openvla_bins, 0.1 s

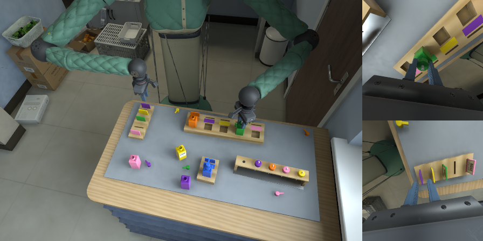R -193 -127 1337, 5 57 82, -22 81 -54, 24. L 299 14 1238, 5 56 82, -35 -76 54, 27. Base. Camera 1159, -5 -57 -82

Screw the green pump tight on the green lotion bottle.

128 128 128 128 128 128 55 128 128 128 131 145 153 49 128 128 128
